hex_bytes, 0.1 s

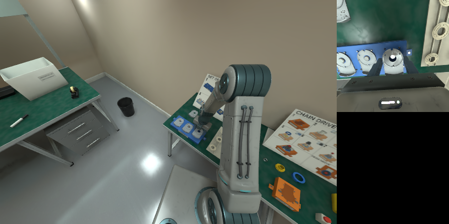R 223 712 424, 0 100 0, 76 0 -65, 60. Base. Camera 768, 0 76 65, 100 0 0

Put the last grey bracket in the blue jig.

7FB8038418008008007F2800800800
